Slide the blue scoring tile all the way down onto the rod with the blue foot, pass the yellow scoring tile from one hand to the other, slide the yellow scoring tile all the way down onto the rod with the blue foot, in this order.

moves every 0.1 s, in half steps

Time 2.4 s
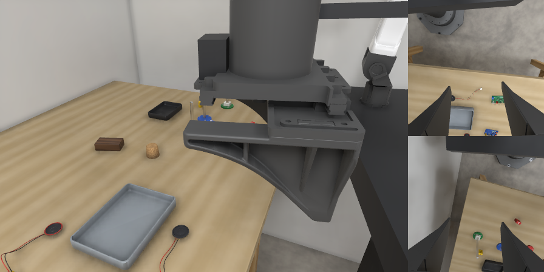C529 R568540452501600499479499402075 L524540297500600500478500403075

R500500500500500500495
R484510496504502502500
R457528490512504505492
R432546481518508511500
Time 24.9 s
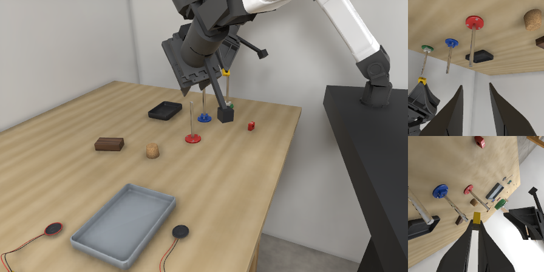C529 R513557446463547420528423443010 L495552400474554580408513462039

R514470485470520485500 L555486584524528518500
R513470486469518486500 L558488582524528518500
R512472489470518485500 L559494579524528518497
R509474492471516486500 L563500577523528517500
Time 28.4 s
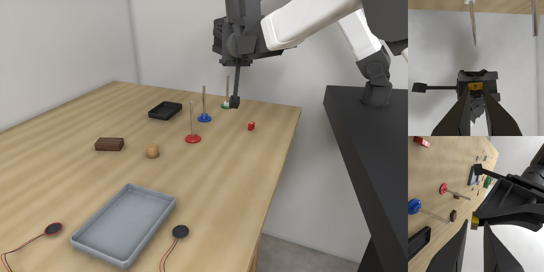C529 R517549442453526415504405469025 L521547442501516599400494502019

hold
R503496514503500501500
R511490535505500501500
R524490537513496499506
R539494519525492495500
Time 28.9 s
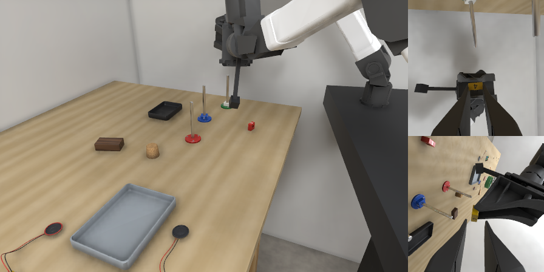C529 R519547447454529416505406465031 L521547442501516599400494502019

R548498500533490490506 L492508502496494498500
R550496495537490488500 L476512502490484494500
R549494497538492490505 L465514504485476490500
R551496496538494490500 L457516501482472489500
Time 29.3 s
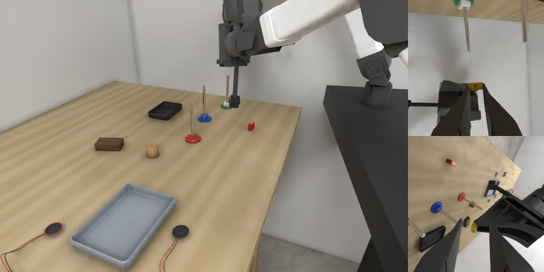C529 R528547447462549421501415447042 L518548442494520598400496495019

R551496496538496490505 L452518497480468489500
R549498497538498490500 L450520494478466490500
R546496499534500492503 L449522492479468491500
R539498501528500493500 L453524490479470491500
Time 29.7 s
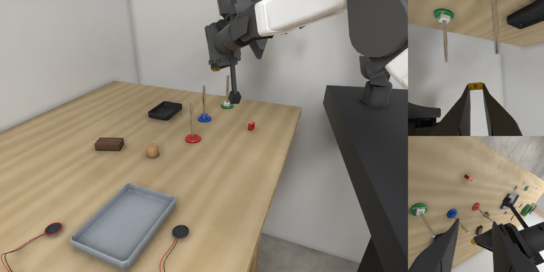C529 R538547446468571438498434425050 L507552441474535590404501471019

R528498500520500495500 L459526489482472492500
L466528489485476495500
L473530490489484497500
L484530493495492499500
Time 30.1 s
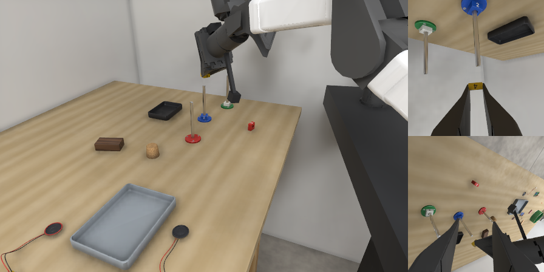C529 R542546446470577444497440420050 L501555439462545581409501458019

L494524497497496499500
L497516499
hold
hold
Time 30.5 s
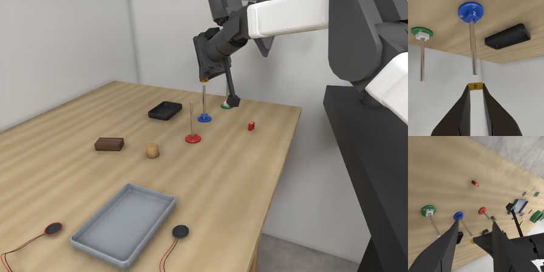C529 R542546446470577444497440420050 L500558439461546580410500456019

L498512497
L500516496
L501518495
L499506494
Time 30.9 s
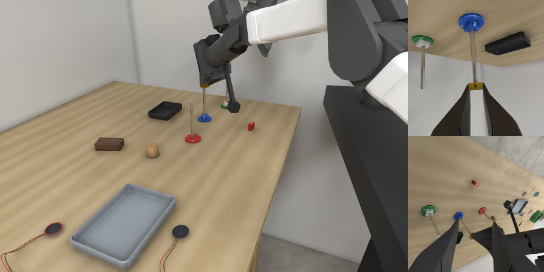C529 R542546446470577444497440420050 L500562438461547579410500456019

hold
L497492495
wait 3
L498494497
L498496497
L501500497
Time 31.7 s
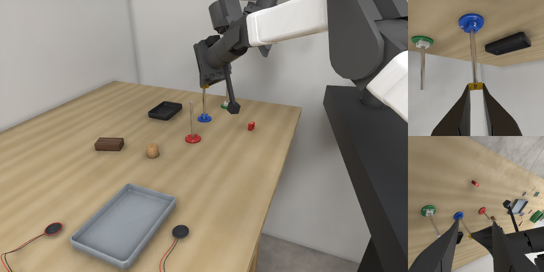C529 R542546446470577444497440420050 L500563438461546579410500456019

L501506497
L497510495
hold
hold
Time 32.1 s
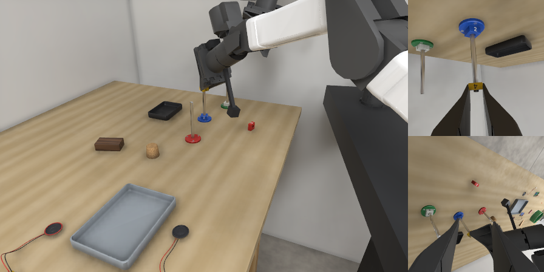C529 R542546446470577444497440420050 L500565438461546580410500456019

hold
L499520498496498498500
L498544501494498497500
L495562499493498495500
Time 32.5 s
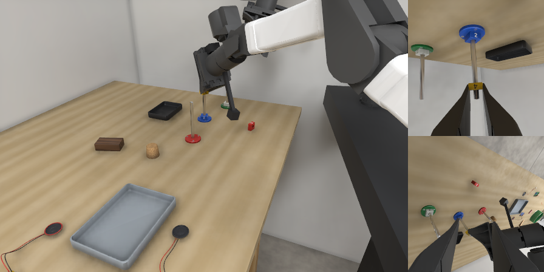C529 R542546446470577444497440420050 L501567439461547579410500455019

L495568499493500495500
L499568503494500497500
L499564503494500497500
L495550499
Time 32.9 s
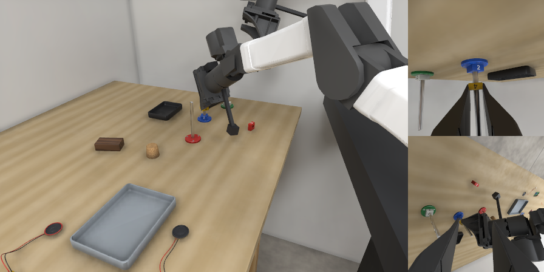C529 R542546446470577444497440420050 L500581438462552576411501455019

L497534502497500499500
L497518502
L498510501
L498506501500500500500
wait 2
L498504501500500500515
L500500500500500500518
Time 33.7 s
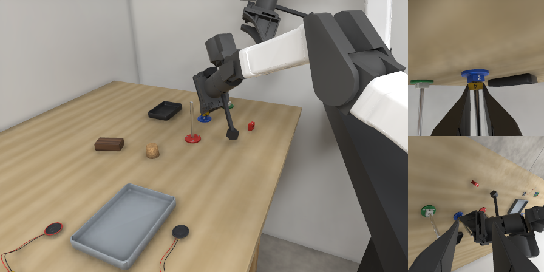C529 R542546446470577444497440420050 L500584439463553576410501456019

L506480487
L511456471500498500523
L523424452
L532410436494500497523
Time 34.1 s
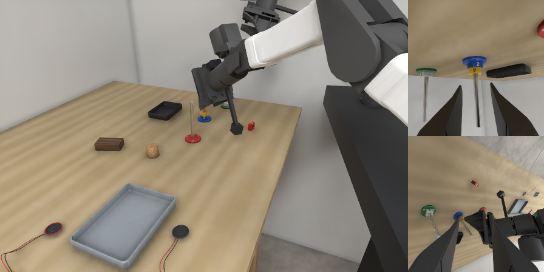C529 R542546446470577444497440420050 L502577435462552577411501455042

L532404438
L531422441496500498504
L530442448
L527460459
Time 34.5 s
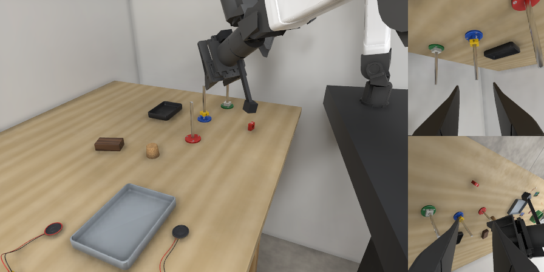C529 R542546446470577444497440420050 L508558424462552577410501455051

L516478472
hold
hold
hold
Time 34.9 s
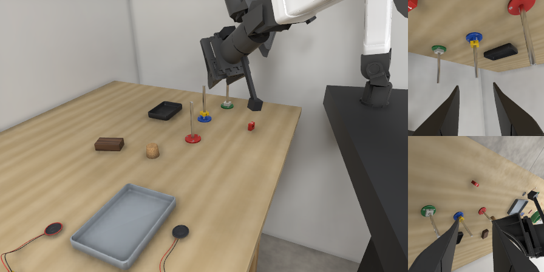C529 R542546446470577444497440420050 L510557422463554576411501455051

hold
hold
hold
hold
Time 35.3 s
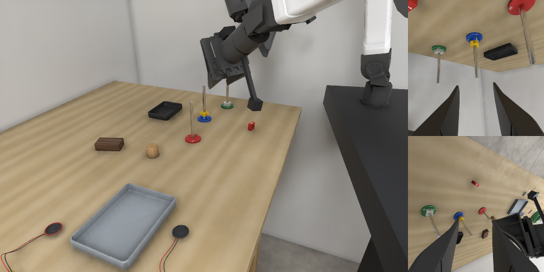C529 R542546446470577444497440420050 L510557422463554576411501455051

hold
hold
hold
hold
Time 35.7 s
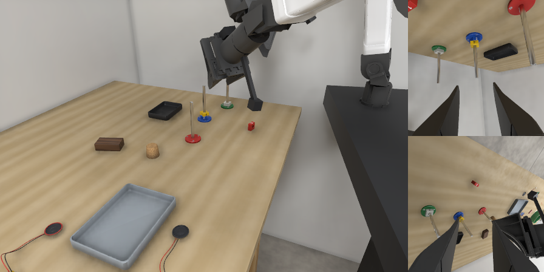C529 R542546446470577444497440420050 L510557422463554576411501455051

done
